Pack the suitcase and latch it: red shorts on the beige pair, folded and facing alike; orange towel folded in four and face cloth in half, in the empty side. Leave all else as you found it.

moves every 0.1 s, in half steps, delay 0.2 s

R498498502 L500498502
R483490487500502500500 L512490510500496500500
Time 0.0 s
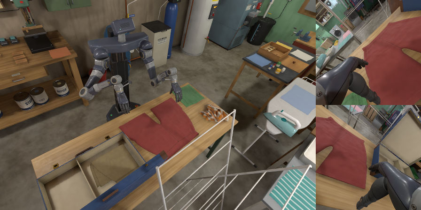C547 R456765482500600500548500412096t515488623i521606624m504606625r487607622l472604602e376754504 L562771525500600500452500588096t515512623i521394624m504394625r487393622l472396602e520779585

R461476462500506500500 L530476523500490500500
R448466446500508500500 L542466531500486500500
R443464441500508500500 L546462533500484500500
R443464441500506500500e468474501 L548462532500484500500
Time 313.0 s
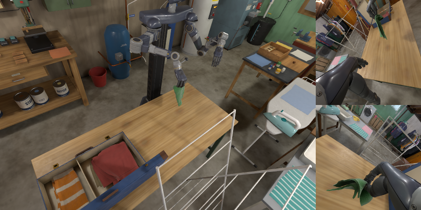C547 R566721508500600500553500416002t513535624i522551626m507552625r488547622l473549610e474661545 L654716595500600500530500595096t515513623i521394624m504393625r488393622l472396602e642725659

B501493500
B502489501
B503485501
B503481501
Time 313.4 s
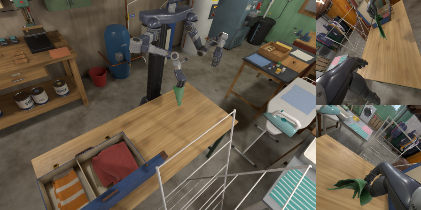C547 R565720507500600500554500416002t513535624i522551626m507552625r488547622l473549610e473661544 L653716594500600500530500595096t515513623i521394624m504393625r488393622l472396602e641725659

B504477501
B504473501
B505469501
B505466502
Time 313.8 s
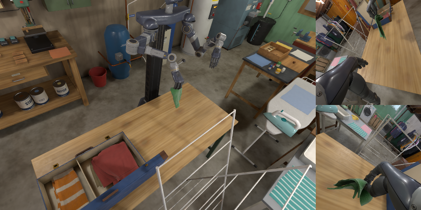C547 R559721501500600500554500416002t513535624i522551626m507552625r488547622l473549610e468661538 L646716588500600500530500595096t515513623i521394624m504393625r488393622l472396602e635725653

B506462502
B507459502
B508456502
B508453502
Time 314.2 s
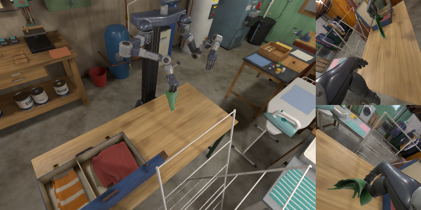C547 R548720491500600500554500416002t513535624i522551626m507552625r488547622l473549610e457661528 L634716578500600500529500596096t515513623i521394624m504393625r488393622l472396602e624725644

B508449502
B508446503
B509444503
B510442503
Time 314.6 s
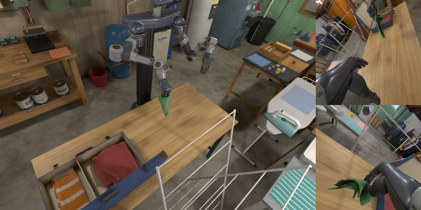C547 R533721476500600500555500416002t513535624i522551626m507552625r488547622l473549610e442661513 L619716564500600500529500596096t515513623i521394624m504393625r488393622l472396602e608725630

B510440503
B510437503
B511436503
B511434503
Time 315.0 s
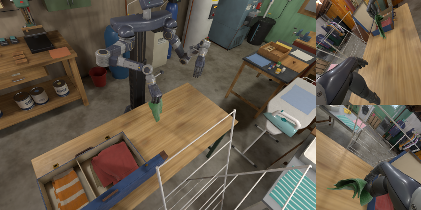C547 R515721458500600500556500417002t513535624i522551626m507552625r488547622l473549610e424661495 L600716547500600500528500596096t515513623i521394624m504393625r488393622l472396602e589725614

B511433503
B511432503
B511431503
B511430503
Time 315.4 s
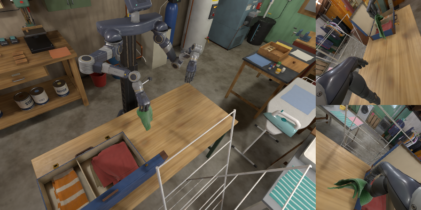C547 R494721438500600500556500417002t513535624i522551626m507552625r488547622l473549610e404661474 L579716528500600500527500596096t515513623i521394624m504393625r488393622l472396602e567725595

B512430504
B512430504
B511430503
B511431503
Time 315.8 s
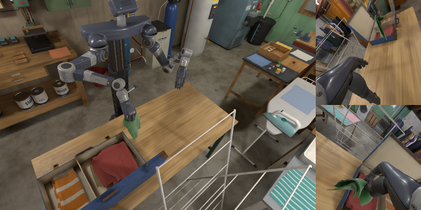C547 R473721417500600500557500418002t513535624i522551626m507552625r488547622l473549610e382661452 L557716508500600500526500597096t515513623i521394624m504393625r488393622l472396602e545725574

B511431503
B511432503
B511433503
B511435504
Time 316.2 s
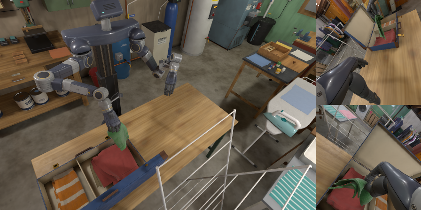C547 R452721395500600500558500419002t513535624i522551626m507552625r488547622l473549610e361661430 L535716487500600500525500597096t515513623i521394624m504393625r488393622l472396602e523725553

B511436504
B511438503
B510440502
B509442503
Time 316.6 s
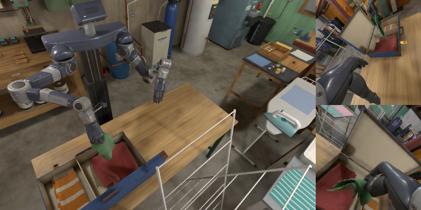C547 R434721375500600500559500419002t513535624i522551626m507552625r488547622l473549610e342661408 L515716467500600500524500597096t515513623i521394624m504393625r488393622l472396602e502725534

B509444503
B509447503
B508450502
B507453502
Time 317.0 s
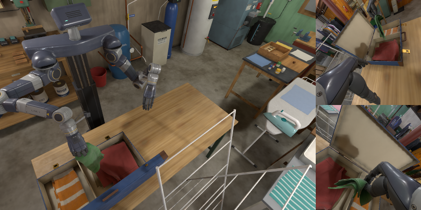C547 R417721357500600500560500420002t513535624i522551626m507552625r488547622l473549610e324661389 L497716450500600500523500597096t515513623i521394624m504393625r488393622l472396602e483725516

B507456502
B507459502
B506462502
B505466502
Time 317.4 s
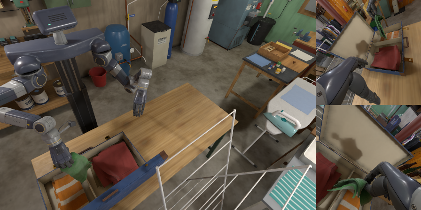C547 R403721342500600500560500420002t513535624i522551626m507552625r488547622l473549610e310661373 L483716436500600500522500597096t515513623i521394624m504393625r488393622l472396602e468725501

B505470501
B505474501
B504478501
B503482501
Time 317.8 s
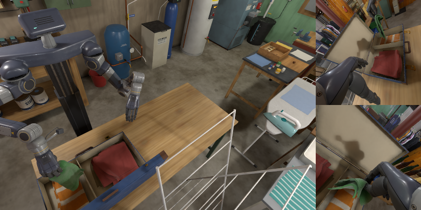C547 R393721332500600500560500420002t513535624i522551626m507552625r488547622l473549610e300661362 L473716426500600500522500598096t515513623i521394624m504393625r488393622l472396602e457725490

B502486501
B501490501
B501494500
hold
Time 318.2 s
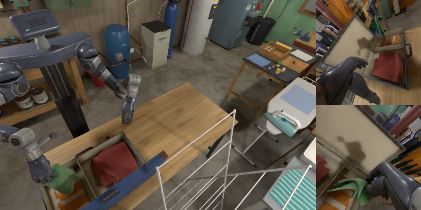C547 R389721327500600500561500421002t513535624i522551626m507552625r488547622l473549610e295661356 L469716421500600500522500598096t515513623i521394624m504393625r488393622l472396602e452725485

hold
hold
hold
hold
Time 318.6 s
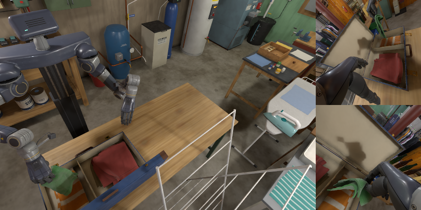C547 R388721326500600500561500421002t513535624i522551626m507552625r488547622l473549610e294661354 L468716420500600500522500598096t515513623i521394624m504393625r488393622l472396602e451725483

hold
hold
hold
hold
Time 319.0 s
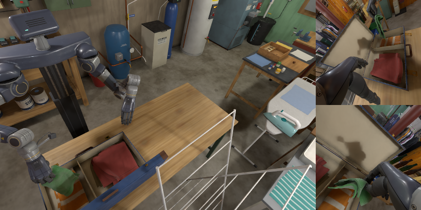C547 R389721326500600500561500421002t513535624i522551626m507552625r488547622l473549610e294661354 L468716420500600500522500598096t515513623i521394624m504393625r488393622l472396602e451725483

hold
hold
hold
hold
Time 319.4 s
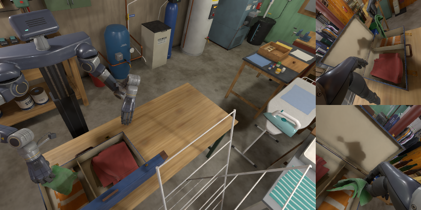C547 R389721326500600500561500421002t513535624i522551626m507552625r488547622l473549610e294661354 L468716420500600500522500598096t515513623i521394624m504393625r488393622l472396602e451725483

hold
hold
hold
hold
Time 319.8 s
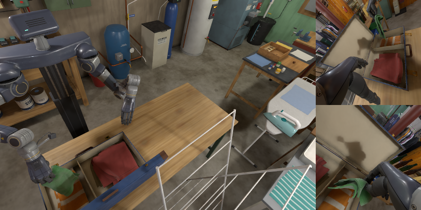C547 R389721326500600500561500421002t513535624i522551626m507552625r488547622l473549610e294661354 L468716420500600500522500598096t515513623i521394624m504393625r488393622l472396602e451725483

hold
hold
hold
hold
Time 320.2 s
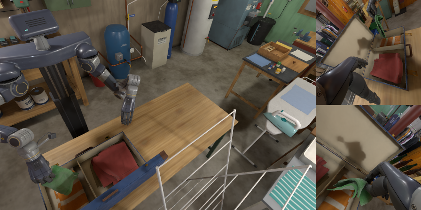C547 R389721326500600500561500421002t513535624i522551626m507552625r488547622l473549610e294661354 L468716420500600500522500598096t515513623i521394624m504393625r488393622l472396602e451725483

hold
hold
hold
hold
hold
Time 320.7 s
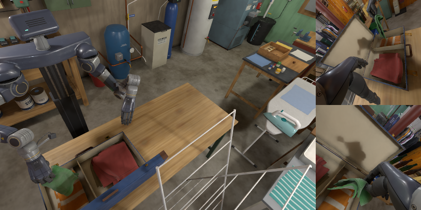C547 R389721326500600500561500421002t513535624i522551626m507552625r488547622l473549610e294661354 L468716420500600500522500598096t515513623i521394624m504393625r488393622l472396602e451725483

hold
hold
hold
hold
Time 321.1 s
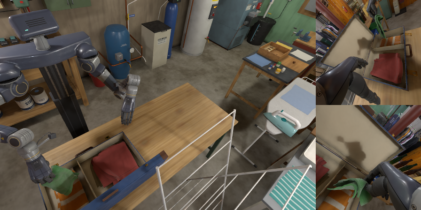C547 R389721326500600500561500421002t513535624i522551626m507552625r488547622l473549610e294661354 L468716420500600500522500598096t515513623i521394624m504393625r488393622l472396602e451725483

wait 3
R505512481500508500500
R511526458500516500500
R513532447500518500500
R513530447500518500500
R514528449500518500500e541514489
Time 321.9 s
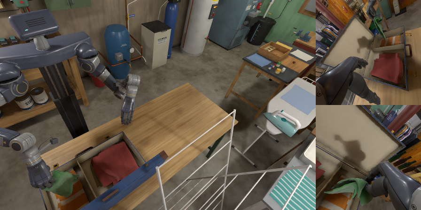C547 R390724320500600500555500416002t513535624i522551626m507552625r488547622l473549610e297663353 L468716420500600500522500598096t515513623i521394624m504393625r488393622l472396602e451725483

R512528453500518500500e543516491
R510532466498516500500e532522495
R506534479498512500500e528520495 Le502500498
R505536483500510498500e526516496
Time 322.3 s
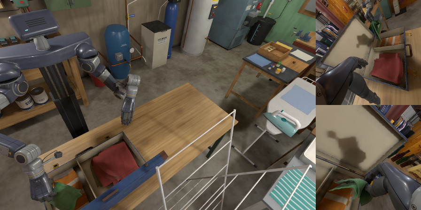C547 R393730309500600501544501410002t512535624i522551626m507552625r488547622l473549610e305667351 L468716420500600500522500598096t515513623i521394624m504393625r488393622l472396602e451725483

R505536483500508498500e524522498 Le504502497
R505534483500508500500
R504536487500508500500
R501536496498506500500
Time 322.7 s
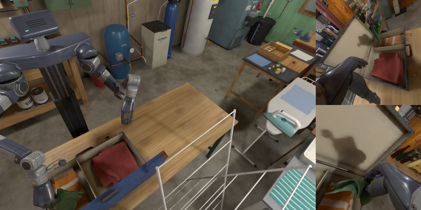C547 R395739304500600500536500407001t512535624i522551626m507552625r488547622l473549610e309671350 L468716420500600500522500598096t515513623i521394624m504393625r488393622l472396602e451725483

R496532503
R495532507
R493530507
R489526516e494512503
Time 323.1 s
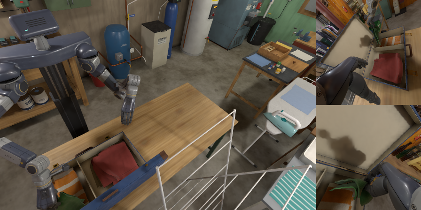C547 R395748303500600500533500406001t512535624i522551626m507552625r488547622l473549610e312676350 L468716420500600500522500598096t515513623i521394624m504393625r488393622l472396602e451725483

R484520527e488506502
R481518532e484506503
R479518532
R481518532
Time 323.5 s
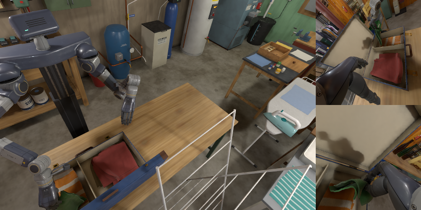C547 R393753307500600499533500406001t512535624i522551626m507552625r488547622l473549610e310679351 L468716420500600500522500598096t515513623i521394624m504393625r488393622l472396602e451725483

R481518532
R481518532
R483518529
R489510518502500500500
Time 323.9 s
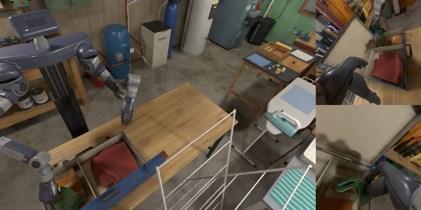C547 R389757312500600499533499406001t512535624i522551626m507552625r488547622l473549610e306682352 L468716420500600500522500598096t515513623i521394624m504393625r488393622l472396602e451725483

R495502507
hold
hold
hold
hold
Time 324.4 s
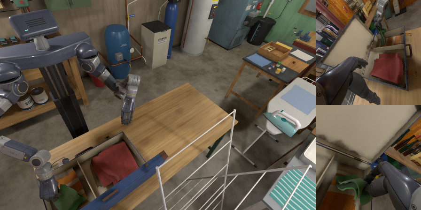C547 R387760316500600500533500406001t512535624i522551626m507552625r488547622l473549610e303683353 L468716420500600500522500598096t515513623i521394624m504393625r488393622l472396602e451725483

R498498500
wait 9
R497500505
R491508516e498500500
R484516527e490506504
R483520533e487512506
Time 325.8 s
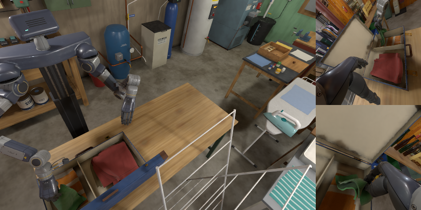C547 R387760316500600500533500406001t512535624i522551626m507552625r488547622l473549610e303684353 L468716420500600500522500598096t515513623i521394624m504393625r488393622l472396602e451725483

R482522536500500500500
R482522536
R479522534500498500500
R481520534
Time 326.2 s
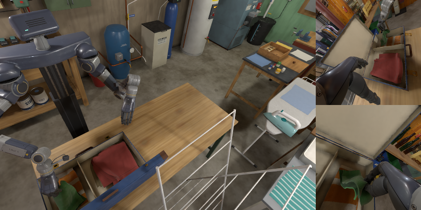C547 R383765323500600500533500406001t512535624i522551626m507552625r488547622l473549610e300686355 L468716420500600500522500598096t515513623i521394624m504393625r488393622l472396602e451725483

R481520534
R482522536e489512508
R481522534
R483524531500498502500
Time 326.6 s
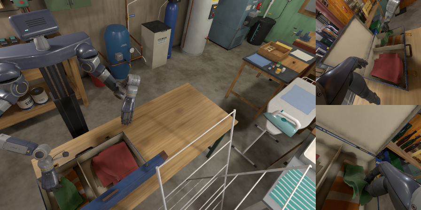C547 R380769330500600500534500406001t512535624i522551626m507552625r488547622l473549610e296690357 L468716420500600500522500598096t515513623i521394624m504393625r488393622l472396602e451725483

R485526529
R484526527500498500500
R485526529
R485526529500498500500
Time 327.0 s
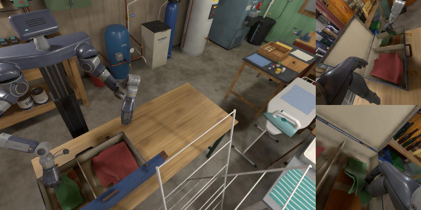C547 R376776337500600500535500406001t512535624i522551626m507552625r488547622l473549610e293693360 L468716420500600500522500598096t515513623i521394624m504393625r488393622l472396602e451725483

R485526529e491514510
R485526529500498500500e493512509
R484524527
R484526527502498500500
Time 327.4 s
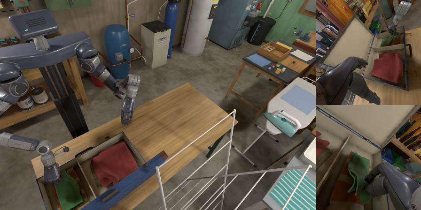C547 R373781342500600500536500407001t512535624i522551626m507552625r488547622l473549610e291698363 L468716420500600500522500598096t515513623i521394624m504393625r488393622l472396602e451725483

R484526527
R491524516
R499522504
R502524498
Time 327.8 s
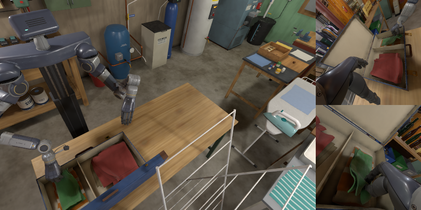C547 R370787349500600500538500407001t512535624i522551626m507552625r488547622l473549610e289701366 L468716420500600500522500598096t515513623i521394624m504393625r488393622l472396602e450725483

R502524498
R502522498e512508498
R502522498
R502522498
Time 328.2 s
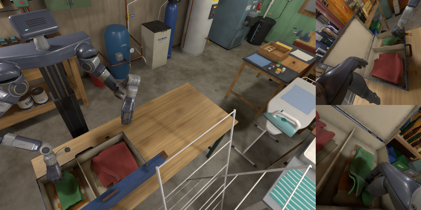C547 R370793348500600501538501407001t512535624i522551626m507552625r488547622l473549610e290704367 L468716420500600500522500598096t515513623i521394624m504393625r488393622l472396602e450725483

R502520500
R500512500498500500500
hold
R498500500500500500500
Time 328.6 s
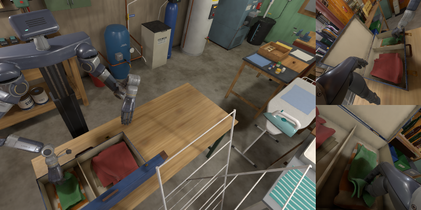C547 R371797347500600500538500407001t512535624i522551626m507552625r488547622l473549610e292707367 L468716420500600500522500598096t515513623i521394624m504393625r488393622l472396602e451725483

hold
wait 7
R500504500
R500508500
R500508500
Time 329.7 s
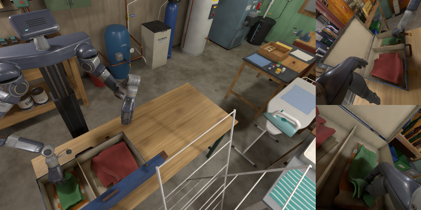C547 R371797347500600500538500407001t512535624i522551626m507552625r488547622l473549610e292707368 L468716420500600500522500598096t515513623i521394624m504393625r488393622l472396602e451725483

R498508500
R498508502
R498510502
hold
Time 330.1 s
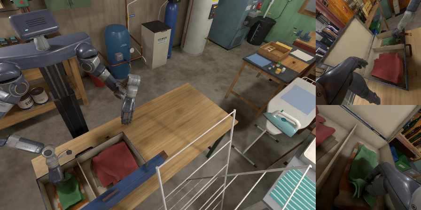C547 R371799347500600500538500407001t512535624i522551626m507552625r488547622l473549610e292708368 L468716420500600500522500598096t515513623i521394624m504393625r488393622l472396602e451725483

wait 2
R498506502
Rt507532485i497482492m498492496r499504501l498504500
Rt504510496i499504500m498507500r499515502l497513501
Rt503487500i499519500m498522500r499524501l499526501
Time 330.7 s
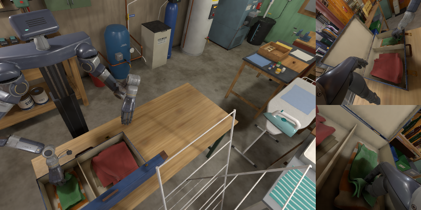C547 R371799347500600500538500407001t512535624i522551626m507552625r488547622l473549610e293708368 L468716420500600500522500598096t515513623i521394624m504393625r488393622l472396602e451725483

Rt503480500i499523500r500524500l501526500
Rt503476501i498522497m499517499r501518498
Rt502481500i499519497m498515499r502515497
Rt500494500i499514497m498513499r501512498l501503499
